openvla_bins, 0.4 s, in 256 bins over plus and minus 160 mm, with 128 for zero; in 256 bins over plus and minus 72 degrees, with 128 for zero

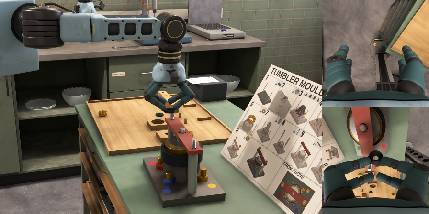R 19 9 1215, -1 94 33, -99 4 -15, 18, tips 19 -16 109, 19 18 110, -19 10 106, -19 -10 106. L -298 -287 1844, -1 95 32, 68 24 -69, 112, tips 19 66 131, 19 -66 131, -19 -66 131, -19 66 131. Base. Camera 576, 1 -95 -32

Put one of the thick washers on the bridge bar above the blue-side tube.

162 151 71 128 154 137 8 128 128 128 128 128 128 128 128 128 128 128 128 128 128 128 128 128 128 255 128 128 128 128 128 128 128 128 128 128 128 128 128 128 128
